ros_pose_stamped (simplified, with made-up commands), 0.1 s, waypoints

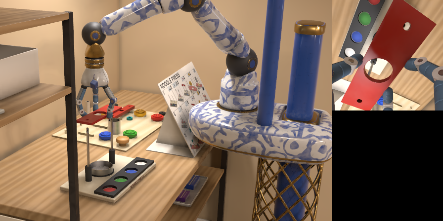R 447 383 224, 0 1 -100, 100 -6 0, 66, tips 0 -50 146, 31 19 146, -32 19 146. Base. Camera -262 1713 725, 32 -90 -31, -94 -34 3
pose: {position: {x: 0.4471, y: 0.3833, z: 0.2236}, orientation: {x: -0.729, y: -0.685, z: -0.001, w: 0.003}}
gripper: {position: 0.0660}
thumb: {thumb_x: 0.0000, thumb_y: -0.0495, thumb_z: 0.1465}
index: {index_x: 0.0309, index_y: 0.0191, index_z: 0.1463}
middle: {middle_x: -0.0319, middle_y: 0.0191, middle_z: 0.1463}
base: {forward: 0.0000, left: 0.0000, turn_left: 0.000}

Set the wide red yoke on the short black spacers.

pose: {position: {x: 0.4461, y: 0.3844, z: 0.2187}, orientation: {x: -0.729, y: -0.685, z: -0.001, w: 0.005}}
gripper: {position: 0.0516}
thumb: {thumb_x: 0.0000, thumb_y: -0.0339, thumb_z: 0.1443}
index: {index_x: 0.0260, index_y: 0.0074, index_z: 0.1433}
middle: {middle_x: -0.0304, middle_y: 0.0099, middle_z: 0.1450}
base: {forward: 0.0003, left: -0.0006, turn_left: -0.001}
